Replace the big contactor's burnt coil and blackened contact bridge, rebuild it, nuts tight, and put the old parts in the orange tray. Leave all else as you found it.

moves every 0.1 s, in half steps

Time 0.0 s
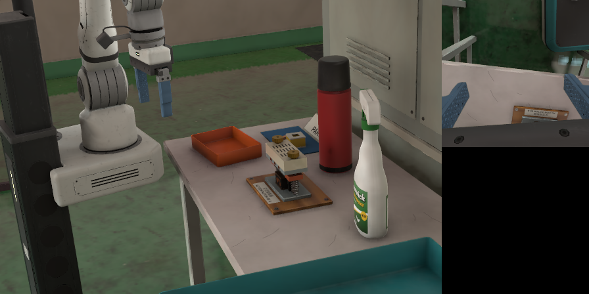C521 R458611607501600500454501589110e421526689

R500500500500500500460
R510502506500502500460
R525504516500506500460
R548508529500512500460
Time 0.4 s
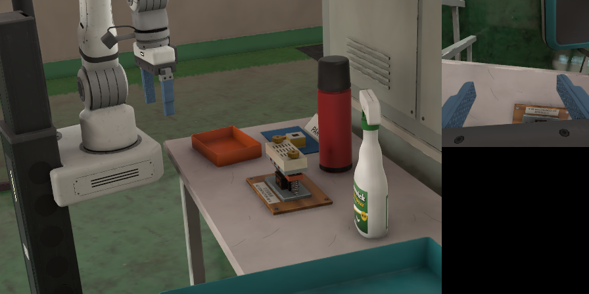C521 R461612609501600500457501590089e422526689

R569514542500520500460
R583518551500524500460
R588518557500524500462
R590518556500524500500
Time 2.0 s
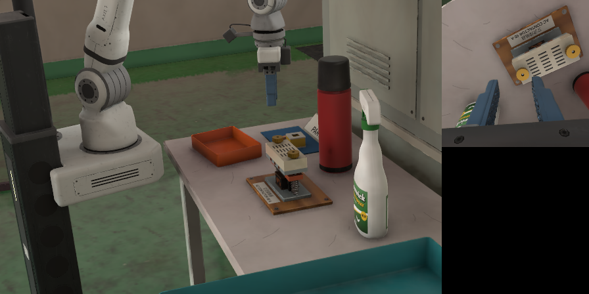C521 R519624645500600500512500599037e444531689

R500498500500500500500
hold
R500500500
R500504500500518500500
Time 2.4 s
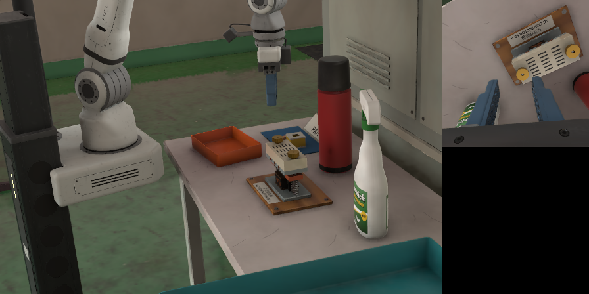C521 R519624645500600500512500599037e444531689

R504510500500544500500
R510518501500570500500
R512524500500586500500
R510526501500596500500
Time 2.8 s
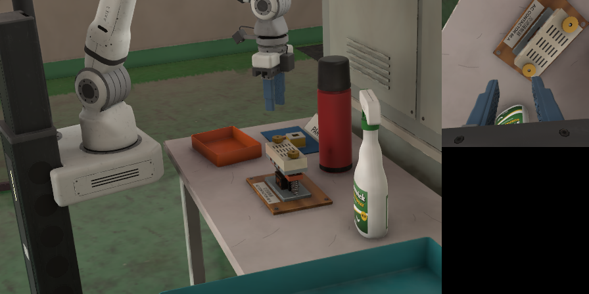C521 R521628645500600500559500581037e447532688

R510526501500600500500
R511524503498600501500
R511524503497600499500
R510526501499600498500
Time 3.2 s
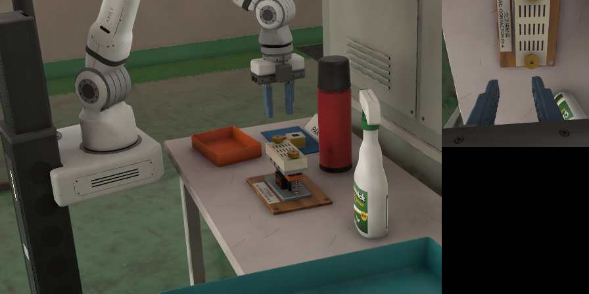C521 R523633646500600500597500523037e450533687

R510526501499600498500
R512526500500598500500
R511526503500598500500
R511526503500600500500
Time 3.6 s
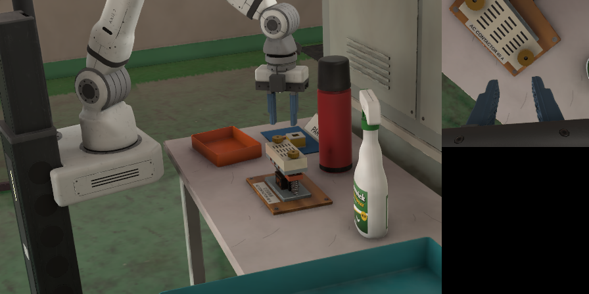C521 R525639646500600500590500456037e453535685

R511524503500600500500
R513524502500600500500
R512526500497600499500
R512524500497600499500
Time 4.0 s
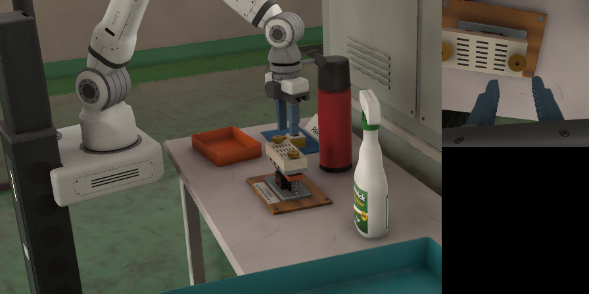C521 R528644646500600500540500408037e457537684

R510524501500600500500
R510524501500590500500
R507520501499576498500
R505512502499552498500
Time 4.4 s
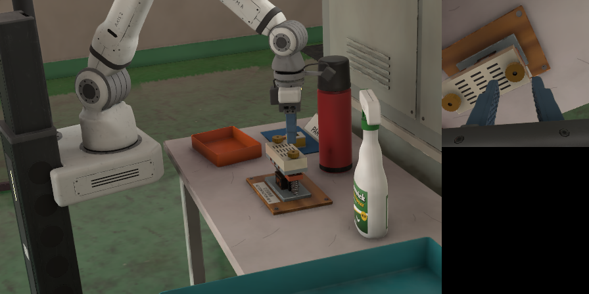C521 R529648647500600500482500402037e460539683

R503504501500526500500
hold
R500500500
hold
R500508500
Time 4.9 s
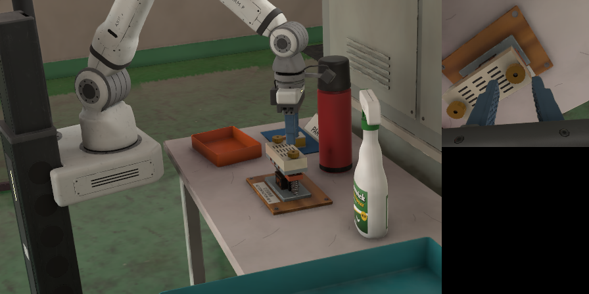C521 R530649647500600500476500403037e460539683

R502518499
R502530499
R502538499
R500536500
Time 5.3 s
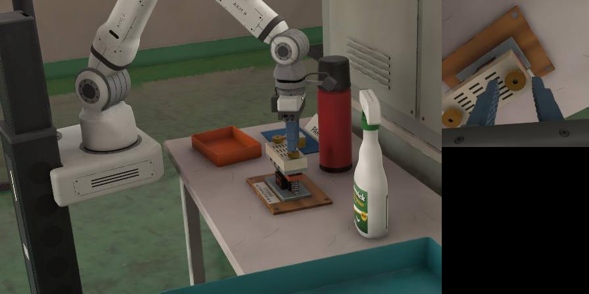C521 R530654646500600500476500403037e463541682

R500528500
R500516500
hold
hold
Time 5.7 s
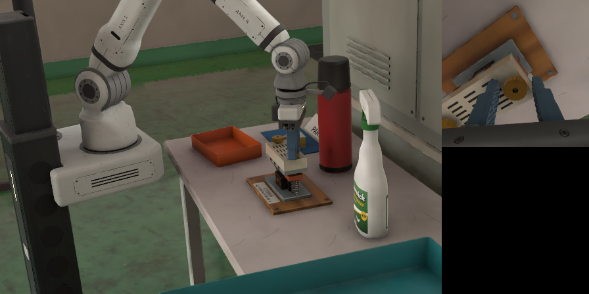C521 R530658646500600500476500403037e465543681

hold
R500498500500500500481
hold
hold
hold
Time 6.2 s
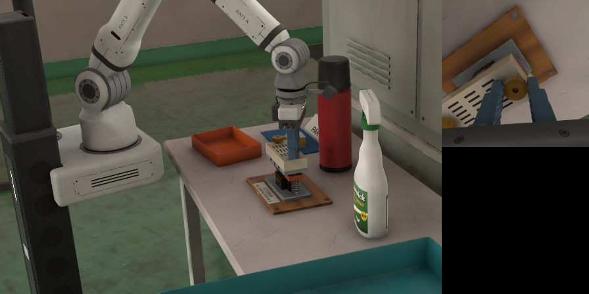C521 R530658646500600500476500403027e464543681

R500500500500494500500
R500500500500478500500
R500500500500456500500
R500500500500424500500
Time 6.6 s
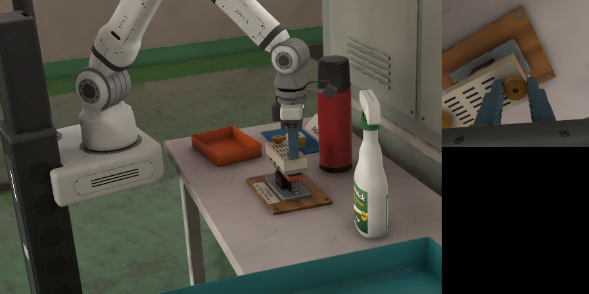C521 R530658646500600500491500400026e465543681

R500500500500398500500
R499500498500386500500
R499500498500386500500
R499500498500386500500
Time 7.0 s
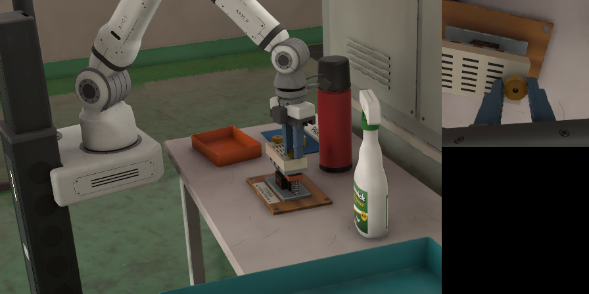C521 R530658647500600500561500420026e464542681

R501500497503384501500
R501500497503384501500
R501500497501384502500
R501500497501384502500
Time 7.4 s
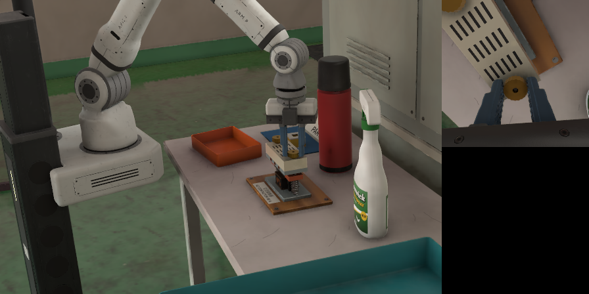C521 R530658647500600500599500489026e464542681

R501500497501384502500
R503500496501386502500
R503500496500386500500
R503500496500384500500
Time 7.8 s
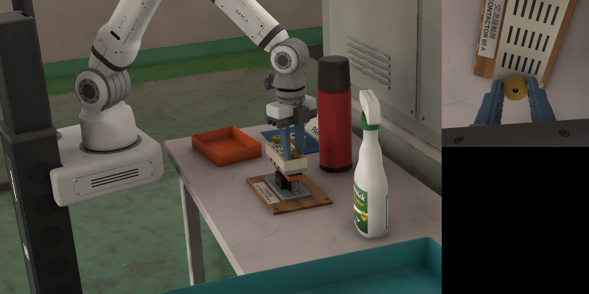C521 R530658647500600500577500564026e464542681

R504500498500384500500
R504500498500384500500
R504500498500384500500
R504500498500384500500
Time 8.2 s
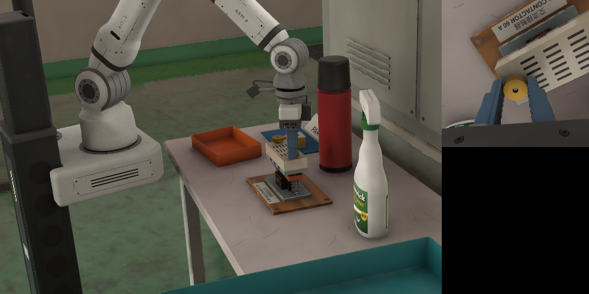C521 R529658647500600500507500600026e464542681

R504500498502384499500
R504500500503384501500
R504500500503386501500
R504500500503386501500
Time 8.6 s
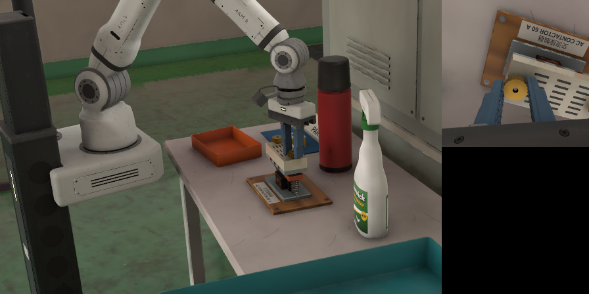C521 R530658646500600500432500574026e464542681

R503500501503384501500
R503498501503384501500
R503498501503384501500
R503498501501384502500
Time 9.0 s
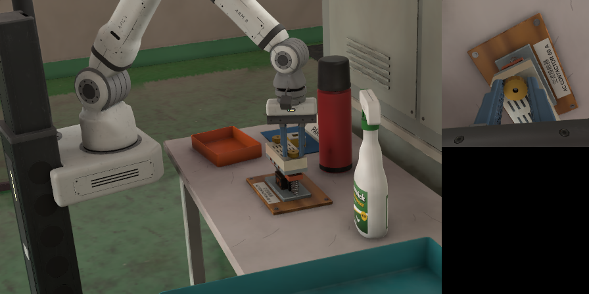C521 R530658646500600500400500502026e464542681

R503498501501384502500
R501498502501386502500
R501498502501396502500
R500498500501434502500
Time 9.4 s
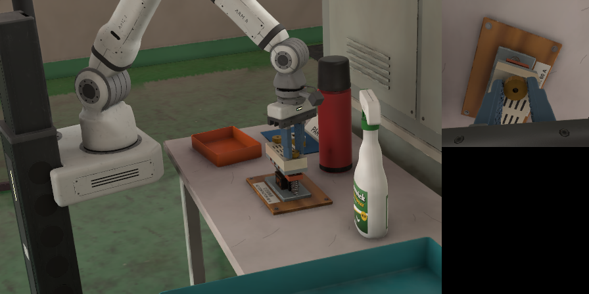C521 R530658646501600500428500431026e464542681

R500498500501474502500
hold
hold
R500500500500546500510
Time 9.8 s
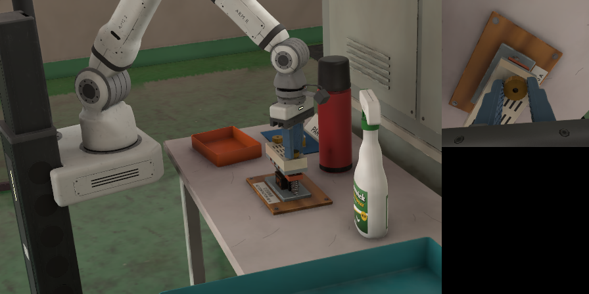C521 R530658646500600500436500423026e464542681

R500500500500592500507
R500500500498618501500
R500500500498620501500
R500500500500620500500
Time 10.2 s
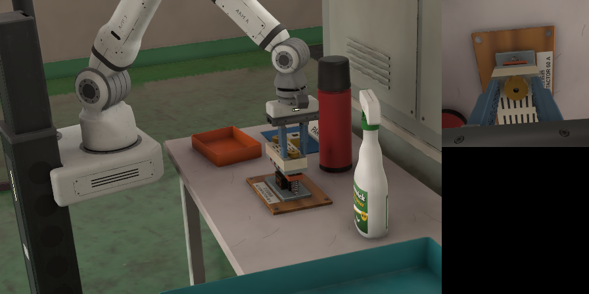C521 R530658646500600500401500484036e464543681

R500500500500620500500
R500500500500620500500
R500500500498620501500
R500500500498618501500
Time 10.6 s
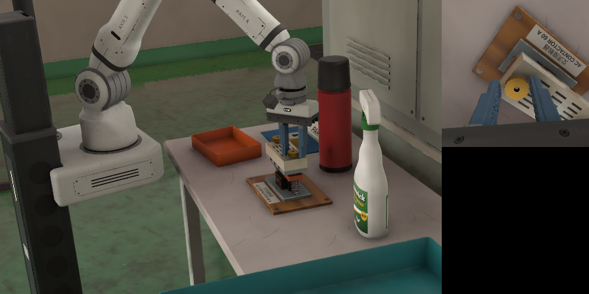C521 R530658646500600500422500563033e465543681

R500500500500618500500
R500500500499620498500
R498500501499620498500
R498498501498620501500
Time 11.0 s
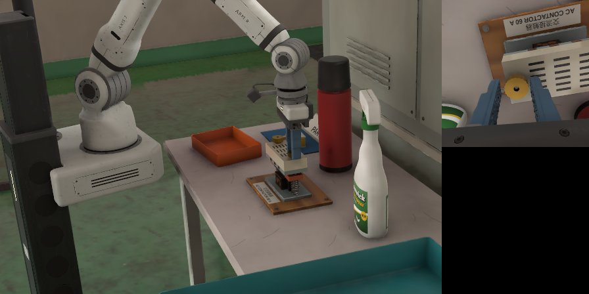C521 R530658646500600500494500600033e464543681

R500500500500620500500
R502500499500620500500
R500500500500620500500
R500500500500620500500
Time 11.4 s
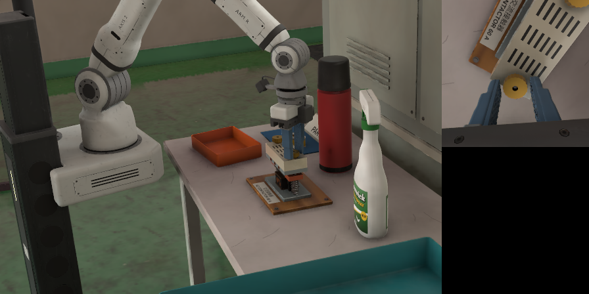C521 R530658646500600500571500571033e464543681

R500500500500620500500
R500500500498620501500
R500500500498618501500
R500500500499618498500
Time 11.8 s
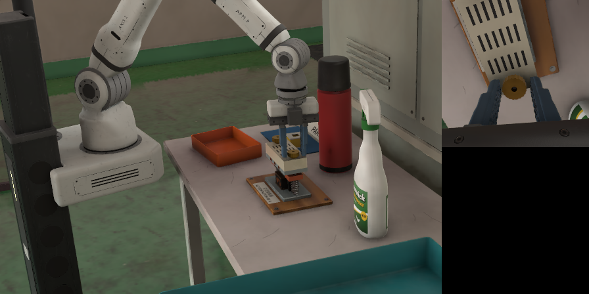C521 R530658646500600500600500495033e465543681

R500500500499620498500
R500498500500620500500
R500500500500620500500
R500500500498620501500
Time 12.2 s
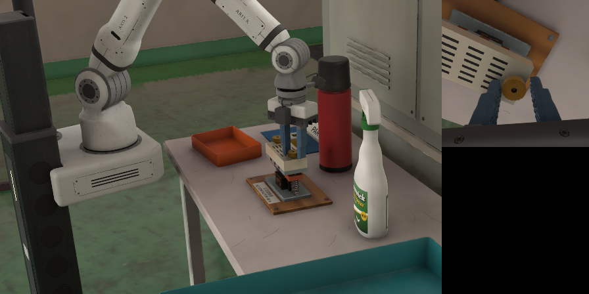C521 R530658646500600500563500423033e464543681

R498500501498620501500
R500500500498620501500
R500500500499612498500
R500500500499572498500
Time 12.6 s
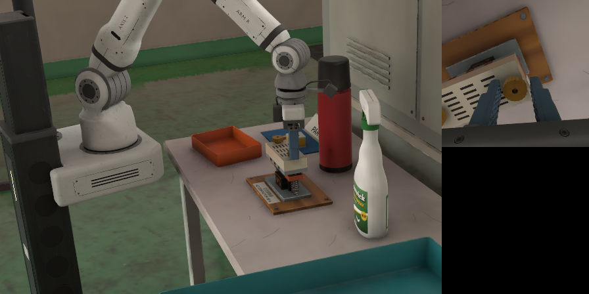C521 R530658646500600500486500401033e465543681

R500498500500530500500
R500500500
hold
R500500500500498500486
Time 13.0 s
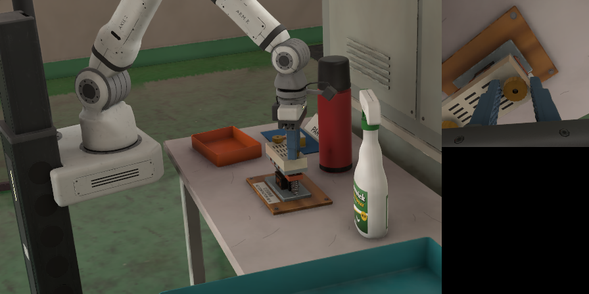C521 R530658646500600500473500404033e465543681

hold
hold
hold
R500500500500492500500
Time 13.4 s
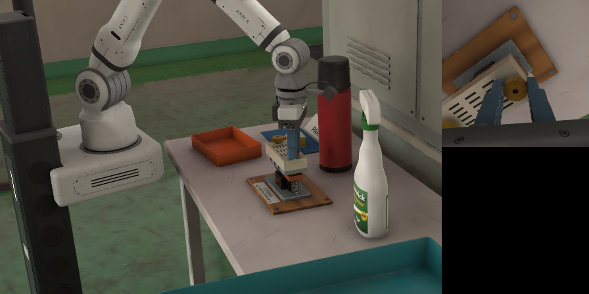C521 R530658646500600500474500404026e465543681

R500500500500454500492
R500500500500412500500
R499500498500386500500
R499500498502382499500
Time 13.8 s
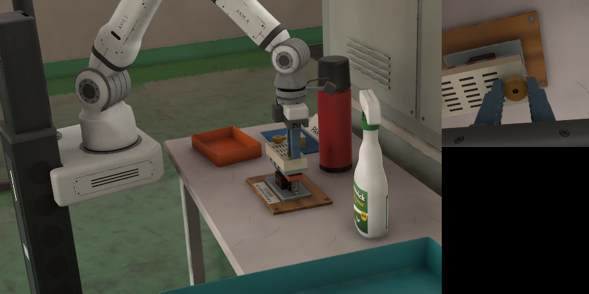C521 R530658647500600500524500403026e465543681

R499500498502380499500
R499500498503380501500
R499500498501380502500
R500500496501380502500
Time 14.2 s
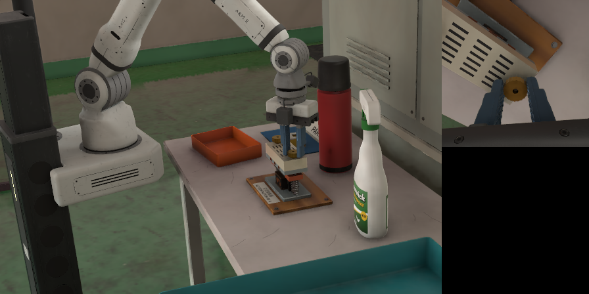C521 R530658647500600500588499453026e464542681

R500500496501380502500
R500500496501380502500
R503500496501380502500
R503500496501382502500
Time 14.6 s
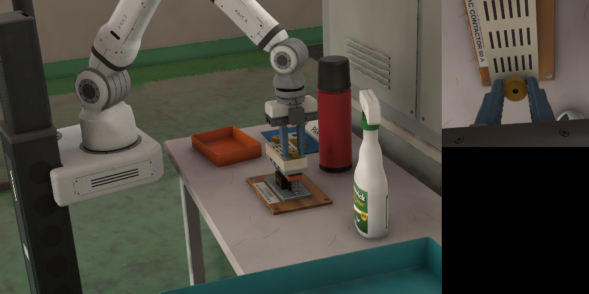C521 R530658647501600500594499534026e464542681

R503500496501382502500
R503500496501380502500
R504500495500380500500
R505500497500380500500
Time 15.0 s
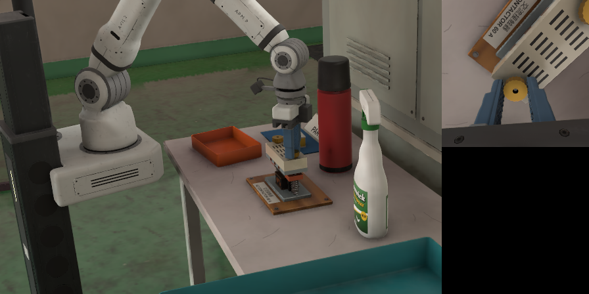C521 R529658647500600501538500593026e464543681

R505500497500380500500
R505500497500380500500
R504498500502380499500
R504498500502380499500
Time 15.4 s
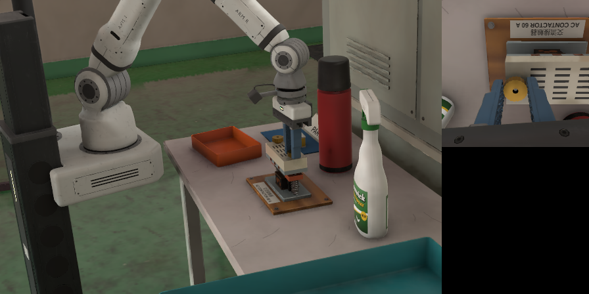C521 R529658646499600500457500590026e464543681

R504498500502380499500
R504498500503380501500
R503498501503380501500
R503498501503380501500
